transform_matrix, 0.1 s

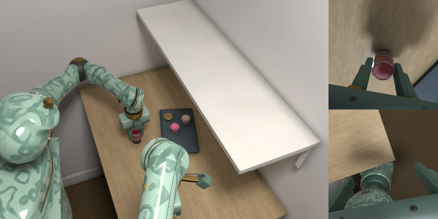R 432 -183 323, 0 0 -100, 0 -100 0, 110. L 432 278 45, 0 1 -100, 98 18 1, 38. Base. Camera 348 -500 1033, 17 65 -74, 97 -24 1
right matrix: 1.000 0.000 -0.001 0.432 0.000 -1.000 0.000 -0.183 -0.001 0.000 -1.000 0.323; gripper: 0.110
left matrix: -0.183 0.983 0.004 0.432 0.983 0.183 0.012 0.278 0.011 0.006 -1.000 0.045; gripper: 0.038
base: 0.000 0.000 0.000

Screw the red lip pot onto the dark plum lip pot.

right matrix: 1.000 0.000 -0.001 0.432 0.000 -1.000 0.000 -0.182 -0.001 0.000 -1.000 0.323
left matrix: -0.132 0.991 -0.005 0.432 0.991 0.132 0.016 0.279 0.016 -0.003 -1.000 0.040; gripper: 0.033
